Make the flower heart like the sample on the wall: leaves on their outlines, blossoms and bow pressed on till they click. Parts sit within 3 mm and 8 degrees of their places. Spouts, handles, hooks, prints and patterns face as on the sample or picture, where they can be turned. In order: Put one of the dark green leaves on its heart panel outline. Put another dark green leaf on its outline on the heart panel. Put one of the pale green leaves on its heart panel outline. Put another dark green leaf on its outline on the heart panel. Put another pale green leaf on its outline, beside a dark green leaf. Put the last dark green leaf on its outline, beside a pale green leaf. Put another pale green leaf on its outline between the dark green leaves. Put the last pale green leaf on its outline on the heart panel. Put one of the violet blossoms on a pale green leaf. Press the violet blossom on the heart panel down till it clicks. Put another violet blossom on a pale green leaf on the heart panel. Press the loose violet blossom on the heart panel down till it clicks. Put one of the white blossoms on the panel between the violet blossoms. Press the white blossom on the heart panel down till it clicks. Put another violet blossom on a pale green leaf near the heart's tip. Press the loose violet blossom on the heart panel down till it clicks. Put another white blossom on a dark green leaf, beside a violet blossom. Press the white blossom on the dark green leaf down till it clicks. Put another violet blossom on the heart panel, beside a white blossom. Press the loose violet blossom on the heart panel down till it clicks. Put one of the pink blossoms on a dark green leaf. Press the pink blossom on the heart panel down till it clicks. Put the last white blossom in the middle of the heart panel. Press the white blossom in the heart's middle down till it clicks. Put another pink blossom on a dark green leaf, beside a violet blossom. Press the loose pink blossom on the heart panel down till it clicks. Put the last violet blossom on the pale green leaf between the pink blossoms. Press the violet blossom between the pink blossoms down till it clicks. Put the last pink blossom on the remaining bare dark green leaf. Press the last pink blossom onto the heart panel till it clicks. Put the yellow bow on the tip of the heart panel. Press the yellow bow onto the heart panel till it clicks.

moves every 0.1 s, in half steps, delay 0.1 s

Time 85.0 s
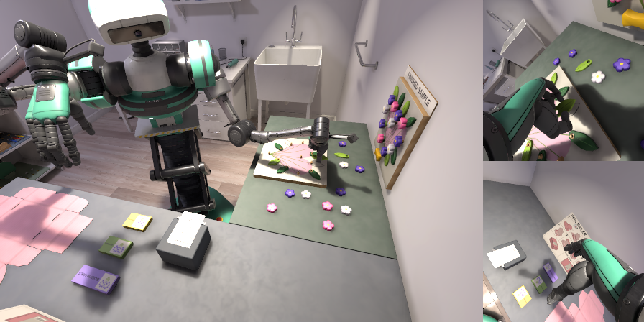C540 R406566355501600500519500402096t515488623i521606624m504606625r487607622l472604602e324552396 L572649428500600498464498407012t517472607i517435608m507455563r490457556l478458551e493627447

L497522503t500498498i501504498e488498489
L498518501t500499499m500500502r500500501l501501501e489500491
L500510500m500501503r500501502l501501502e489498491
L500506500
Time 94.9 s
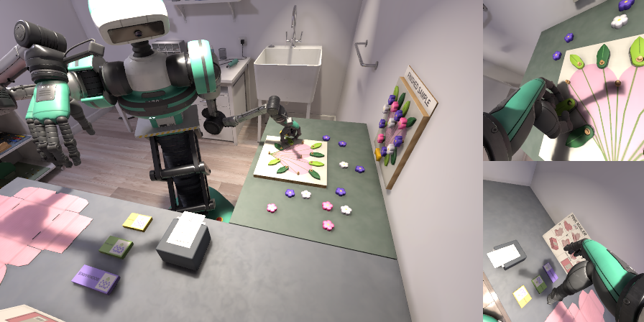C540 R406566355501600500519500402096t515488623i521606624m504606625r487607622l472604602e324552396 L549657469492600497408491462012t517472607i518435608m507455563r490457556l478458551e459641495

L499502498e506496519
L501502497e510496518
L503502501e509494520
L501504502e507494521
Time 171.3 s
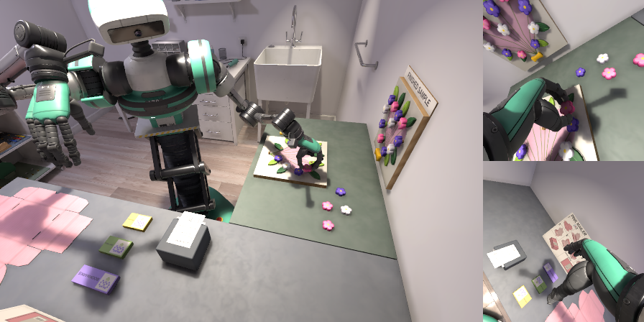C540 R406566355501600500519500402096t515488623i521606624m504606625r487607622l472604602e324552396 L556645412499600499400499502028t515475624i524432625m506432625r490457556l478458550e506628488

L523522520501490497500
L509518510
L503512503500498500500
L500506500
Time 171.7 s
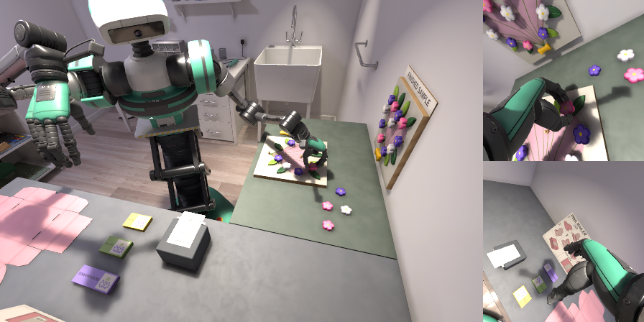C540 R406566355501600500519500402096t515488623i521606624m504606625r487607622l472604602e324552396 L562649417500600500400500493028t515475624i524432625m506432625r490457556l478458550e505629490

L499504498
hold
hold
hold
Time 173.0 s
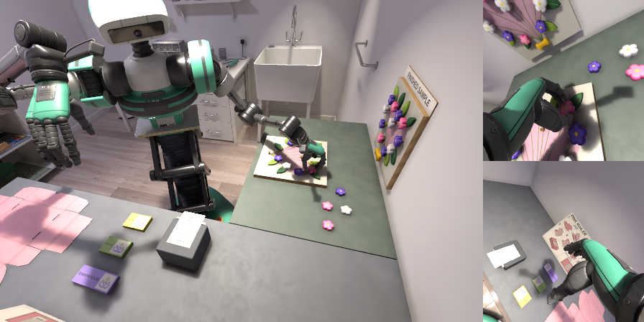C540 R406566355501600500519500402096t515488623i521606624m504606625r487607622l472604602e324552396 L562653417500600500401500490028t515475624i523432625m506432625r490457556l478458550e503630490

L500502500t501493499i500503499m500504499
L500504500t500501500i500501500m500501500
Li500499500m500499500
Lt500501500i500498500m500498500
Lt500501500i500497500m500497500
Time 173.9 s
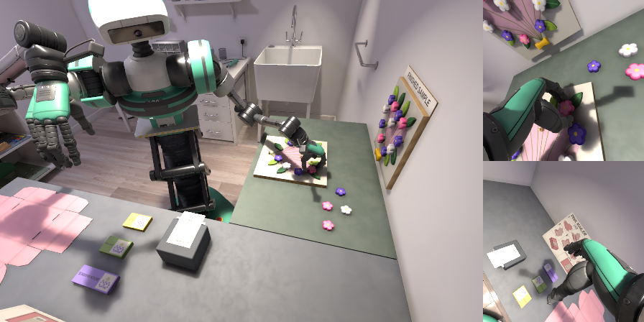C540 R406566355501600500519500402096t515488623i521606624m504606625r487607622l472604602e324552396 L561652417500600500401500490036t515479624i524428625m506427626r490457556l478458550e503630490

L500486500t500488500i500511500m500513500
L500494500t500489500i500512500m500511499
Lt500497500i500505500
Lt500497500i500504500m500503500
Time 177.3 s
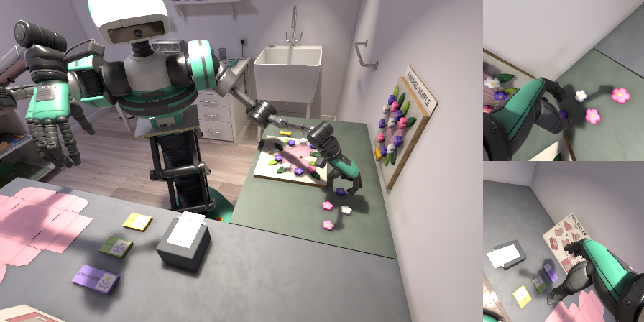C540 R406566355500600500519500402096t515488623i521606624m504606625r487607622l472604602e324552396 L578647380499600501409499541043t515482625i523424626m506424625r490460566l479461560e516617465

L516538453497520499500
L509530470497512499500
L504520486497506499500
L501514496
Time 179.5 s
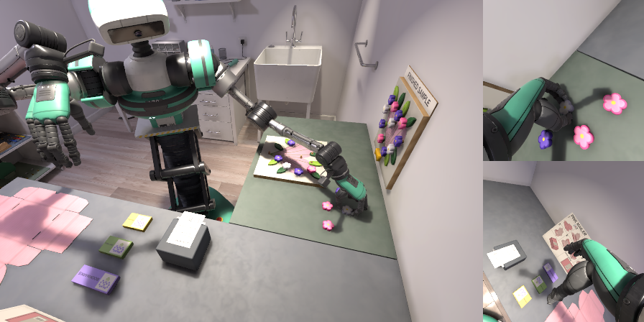C540 R406566355501600500519500402096t515488623i521606624m504606625r487607622l472604602e324552396 L582660371500600500415500553028t515473624i524431626m506430625r491460563l479461557e515615456

L498492507i499507498r500500497l500500498
L495482518500502500500r500500497l500500498
L487468544500508500500
L478458570500514500500t501486496r500499497l500499498
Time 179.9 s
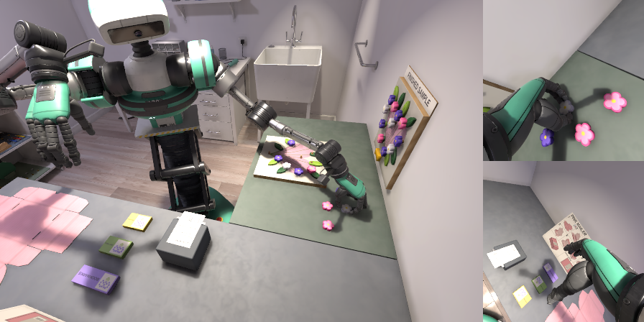C540 R406566355501600500519500402096t515488623i521606624m504606625r487607622l472604602e324552396 L581659372500600500415500553028t515473624i524431625m506430625r491460560l479460555e515615458

L474450588500516500500e518508608
L472446595500518500500
L468448598501518502500r499499499l500499498
L468456598501518502500
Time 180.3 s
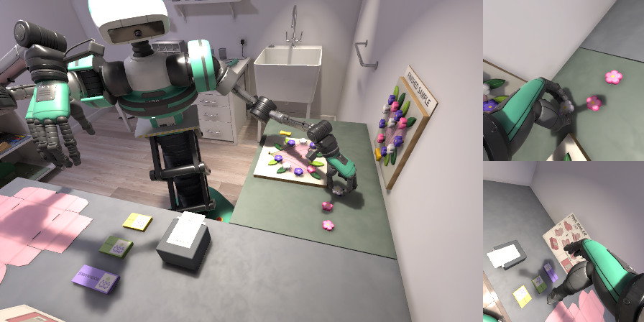C540 R406566355501600500519500402096t515488623i521606624m504606625r487607622l472604602e324552396 L575649389501600500422501562028t515473624i524431625m506430625r491460557l479459552e518618479

L468474598501518502500
L468490598501518502500r500498499
L467498599503518501500
L467500599502518499500
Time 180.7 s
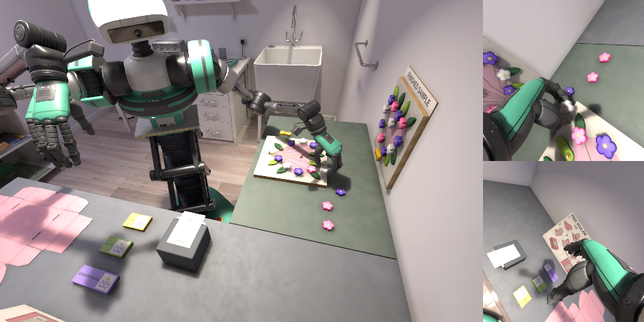C540 R406566355501600500519500402096t515488623i521606624m504606625r487607622l472604602e324552396 L568643408500600499430501572028t515473624i524431625m506430625r490459556l478459551e513620498

L468502598500518500500
L468504596501518502500
L470510589501518502500
L474520577503516501500
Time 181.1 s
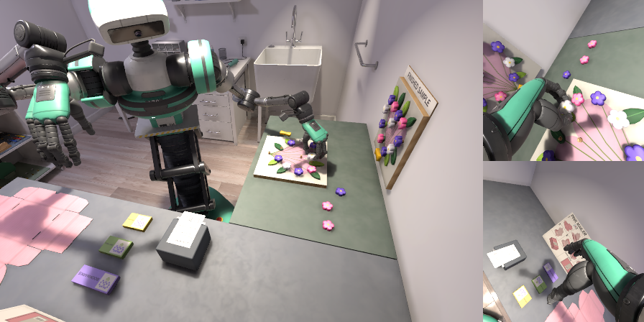C540 R406566355501600500519500402096t515488623i521606624m504606625r487607622l472604602e324552396 L562643426501600499439501579028t515473624i524431625m506430625r490457556l478459551e501623514

L482526556501510502500
L489526533501506502500
L494520514
L499514504
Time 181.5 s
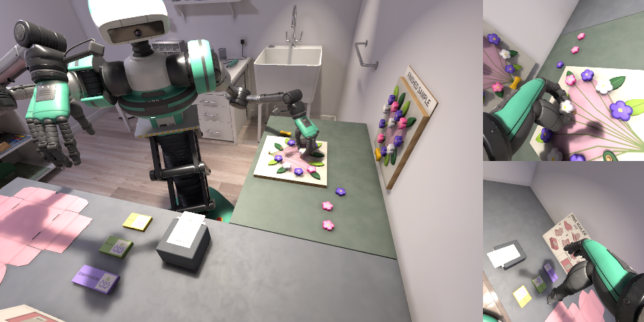C540 R406566355501600500519500402096t515488623i521606624m504606625r487607622l472604602e324552396 L556648440500600500447500585028t515473624i524431625m506430625r490457556l478459551e491623521

hold
L500504500
hold
hold
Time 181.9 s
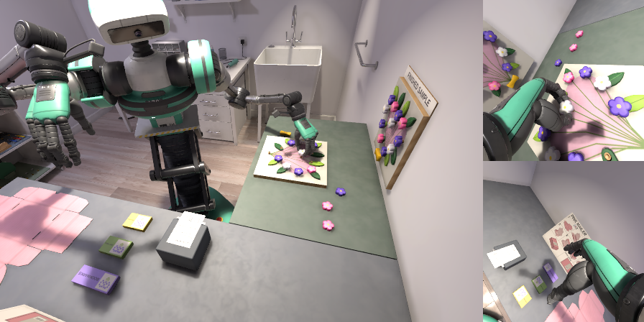C540 R406566355501600500519500402096t515488623i521606624m504606625r487607622l472604602e324552396 L556650440500600500448500585028t515473624i524431625m506430625r490457556l478459551e490623522

hold
L497504499500502500500
L497510499500504500500
L498514501
L500514500
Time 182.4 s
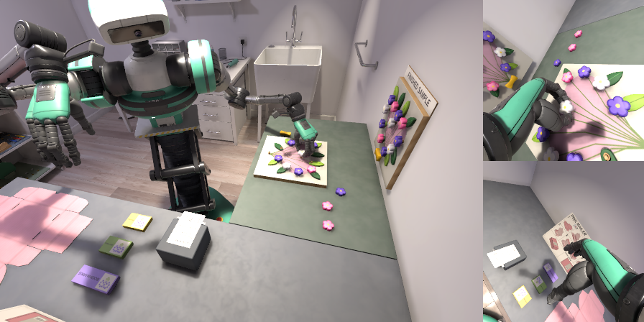C540 R406566355501600500519500402096t515488623i521606624m504606625r487607622l472604602e324552396 L556651440499600500449500586028t515473624i524431625m506430625r490457556l478459551e490623522

L500512500
L500508500
L500504500
L500502500
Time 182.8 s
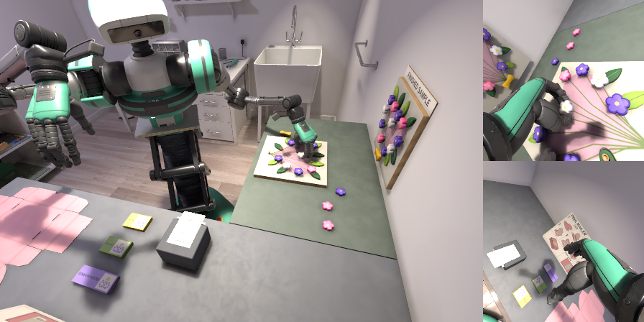C540 R406566355501600500519500402096t515488623i521606624m504606625r487607622l472604602e324552396 L556653440499600500449500586028t515473624i524431625m506430625r490457556l478459551e489624522

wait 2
L500502500t501493499i500503500m500504499
L500504500t500499500i500500501m500501500
Lt500501500i500499500m500499500
Lt500501500i500498500m500498500
Lt500502500i500498499m500498500
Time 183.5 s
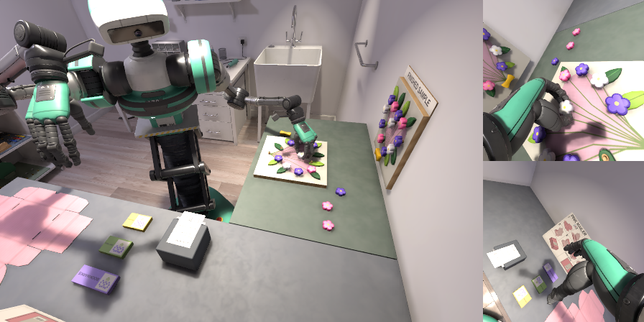C540 R406566355501600500519500402096t515488623i521606624m504606625r487607622l472604602e324552396 L556654440500600500449500586030t515475625i524431626m506429625r490457556l478459551e489624522

L500498500t500503500i500497500m500497500
L501482502t500503500m500497500
L501468502t500496500i500503500m500503500r500503510l501502509
L501472502t500489500i500510500m500510500
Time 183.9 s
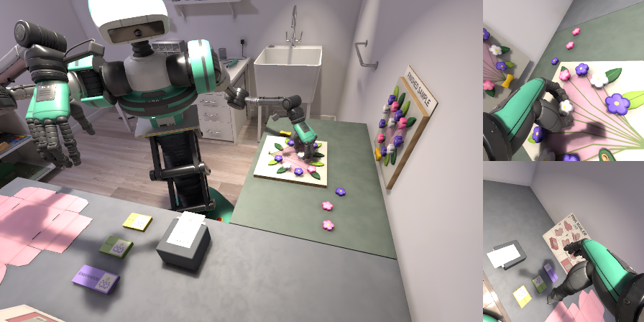C540 R406566355501600500519500402096t515488623i521606624m504606625r487607622l472604602e324552396 L556653440499600500449500586036t515477625i524428626m506426625r490457556l478459551e489624522

L500484500t500487500i500513500m500512500
Lt500492500i500512500m500513500
Lt500495500i500506500m500506500
Lt500499500i500501500
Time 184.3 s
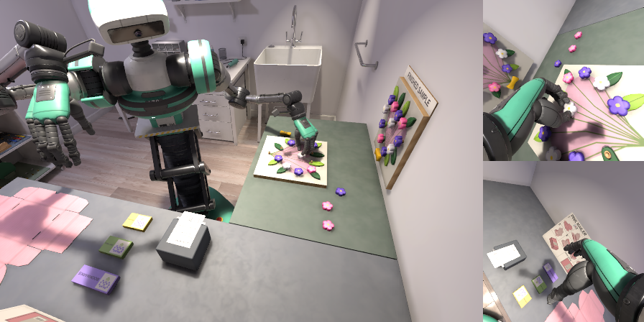C540 R406566355501600500519500402096t515488623i521606624m504606625r487607622l472604602e324552396 L556649441500600500449500586013t515466625i524440626m506437626r490460566l479461559e491623522

Lt500495498i499503499m500502499l500500499
L500502500t500499500i500501500m500502500l500501500
hold
L500504500m500501500
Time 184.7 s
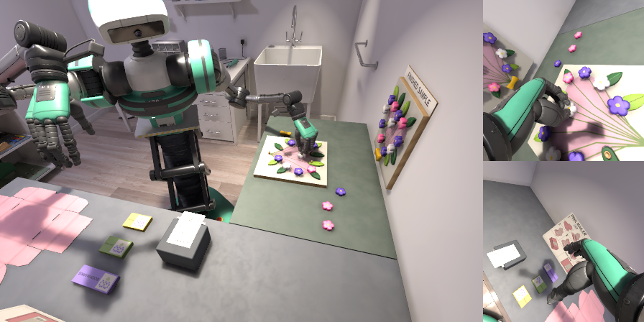C540 R406566355501600500519500402096t515488623i521606624m504606625r487607622l472604602e324552396 L556649441500600500449500586005t515462624i523443625m506442625r490460566l479461559e491623522

L500506500
L500512500
L498518501l500499500
L498520501
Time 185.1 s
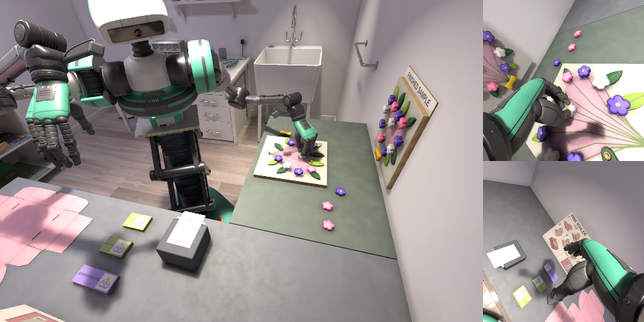C540 R406566355501600500519500402096t515488623i521606624m504606625r487607622l472604602e324552396 L556651440500600500449500586007t515464625i524443626m506443625r490460566l479462560e490623522

L499524503
L501526502
hold
hold
L503512501t501505499i500494499m500495500
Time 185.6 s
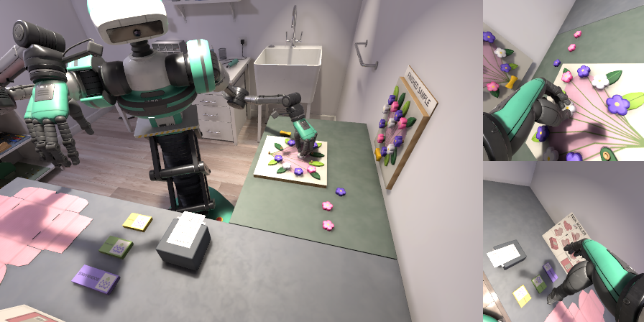C540 R405566355501600500519500402096t515488623i521606624m504606625r487607622l472604602e324552396 L556651441500600499449501586006t514464625i524443626m506443625r490460566l479461560e490623522

L503498501t501503499i500496499m500498500
L502488499500500500500t501510499i500490499m500492500
L501476496t501513500i499486500m500487500
L501468483499502498500t500514501i500486501m500485501
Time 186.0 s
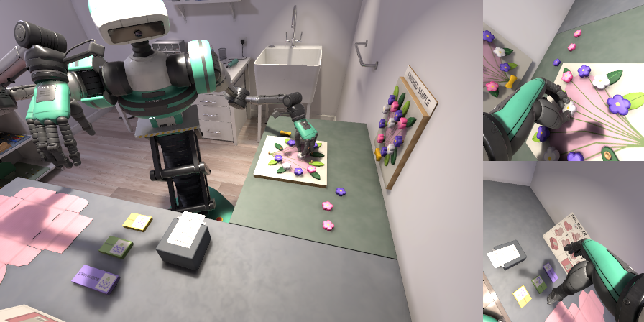C540 R406566355500600500519500402096t515488623i521606624m504606625r487607622l472604602e324552396 L556651441499600500449499586012t515467624i524439625m506440625r490460566l479461560e490623522

L504466465i500491501m500489500
L509474436500504500500m500495500
L513486416501506502500
L516494405500508500500
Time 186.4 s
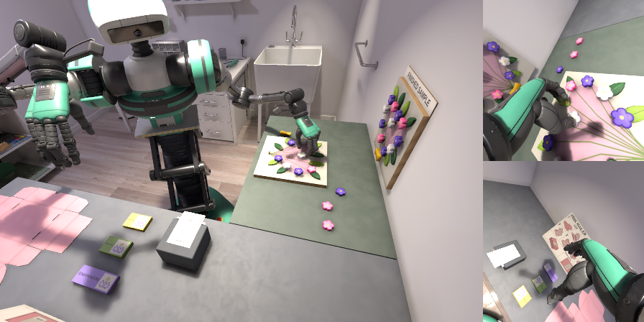C540 R406566355501600500519500402096t515488623i521606624m504606625r487607622l472604602e324552396 L556645436500600500450500587041t515481624i524425625m506425625r490460566l479461560e497622518

L515496403499506498500
L513496403499506498500
L513498403498506501500
L513500401498508501500
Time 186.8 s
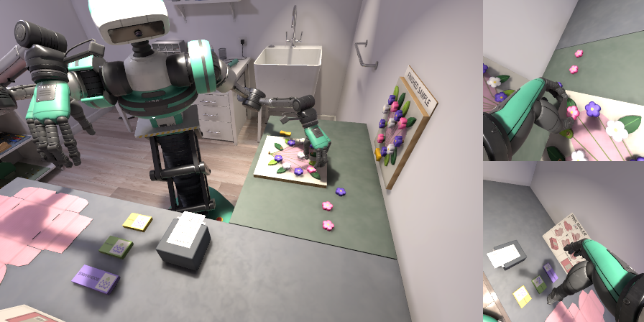C540 R406566355500600500519500402096t515488623i521606624m504606625r487607622l472604602e324552396 L560643414500600501455499589042t515482625i524425625m506425625r490460566l479461560e510619505

L513502401497508499500
L513514401497506499500
L513526401497506499500
L511536408498506501500
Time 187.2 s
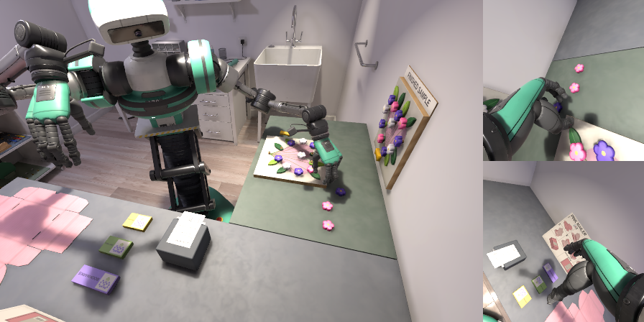C540 R406566355500600500519500402096t515488623i521606624m504606625r487607622l472604602e324552396 L564645394500600501459499591042t515482625i524425625m506425625r490460566l479461560e520615490

L509540422497506499500
L503538444497504499500
L500530466
L500520485
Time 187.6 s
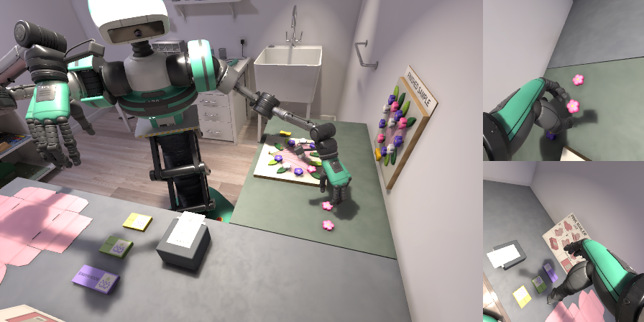C540 R406566355500600500519500402096t515488623i521606624m504606625r487607622l472604602e324552396 L566652378500600501462499593042t515482625i524425625m506425625r490460566l479461560e521614476

L498514494
L499508498
L500504500500502500500
hold
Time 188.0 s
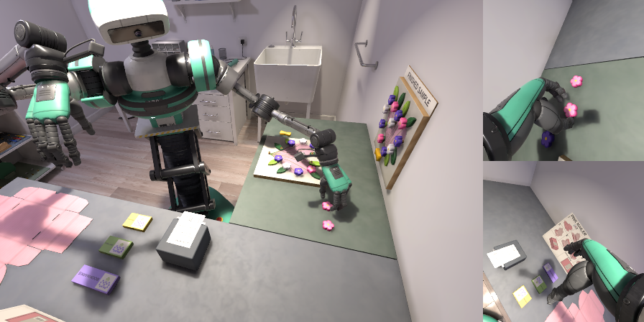C540 R406566355501600500519500402096t515488623i521606624m504606625r487607622l472604602e324552396 L566655376500600500462500593042t515482625i524425625m506425625r490460566l479461560e520614473

hold
L501512502
L501522502t500495500i500503500m500502500
L501524502t500493500i500505500m500505500
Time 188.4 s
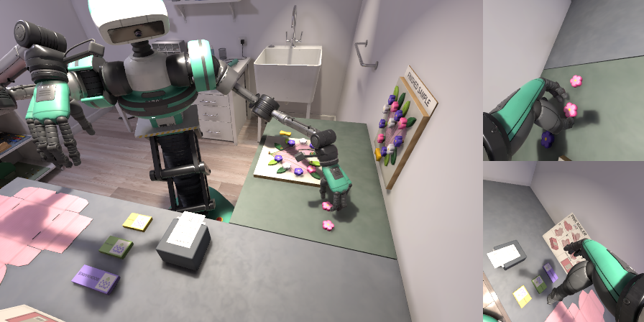C540 R406566355501600500519500402096t515488623i521606624m504606625r487607622l472604602e324552396 L567656376500600500463500593042t515482625i524425625m506425625r490460566l479461560e520615473

L500516500i500505500
L500510500t500495500i500505500m500505500
Lt500495500i500505500m500505500
Lt500500499i500503500m500499500
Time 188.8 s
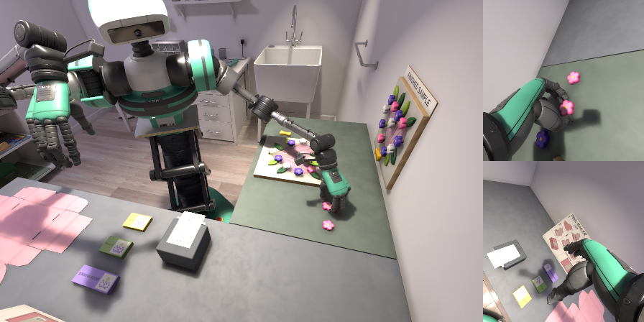C540 R406566355501600500519500402096t515488623i521606624m504606625r487607622l472604602e324552396 L567660376500600500463500593031t515476625i524430625m506429625r490460566l479461560e519616473

L498500501t500495498m500501499
Lt501489497i499504499m500504499r500500498l500500497
Lt501484496i499506498m500507498r500500497
Lt501488498m500505499l501500497
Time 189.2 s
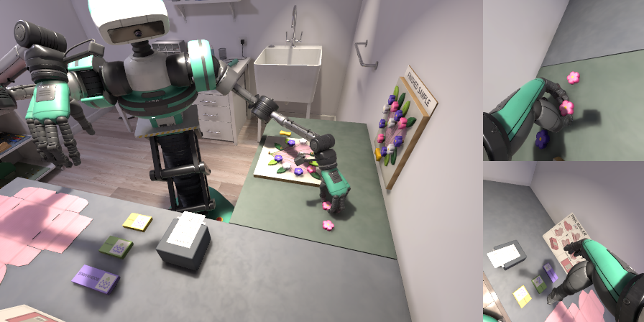C540 R406566355501600500519500402096t515488623i521606624m504606625r487607622l472604602e324552396 L567660376500600500463500593030t515475624i524431626m506430625r490460566l479461559e519616473

Lm500506498r500500497l501499498
L501498502t501488498r500500497l501499498
L500490506500498500500t501487497l500500498
L501480516r500500497l500500498
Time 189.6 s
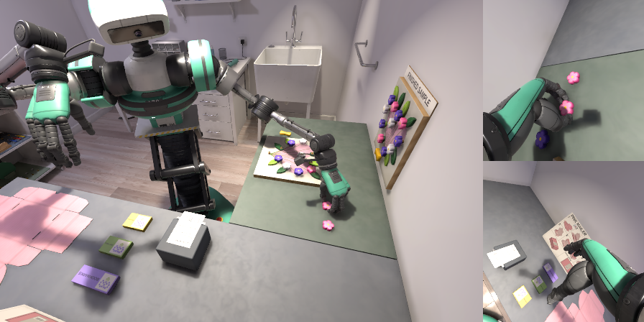C540 R406566355501600500519500402096t515488623i521606624m504606625r487607622l472604602e324552396 L567660377500600500463500593028t515474624i524431625m506430625r490460562l479460556e519616473

L505470542500494500500i499506499l500500498
L507460567500492500500r500499497l500499498
L506452584500490500500t501486497m499507498l500499498
L506446592500490500500
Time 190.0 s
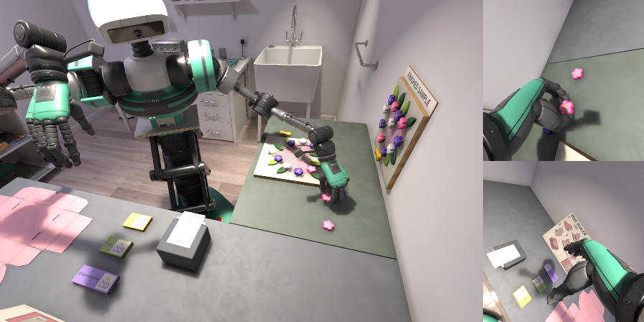C540 R406566355501600500519500402096t515488623i521606624m504606625r487607622l472604602e324552396 L567655384500600500460500592028t515474624i524431625m507430625r490460559l479460553e520615482

L507448594501488502500i499507498r500499499l500499498
L505456595503488501500
L505474595503488501500
L505490595503490501500r499499499
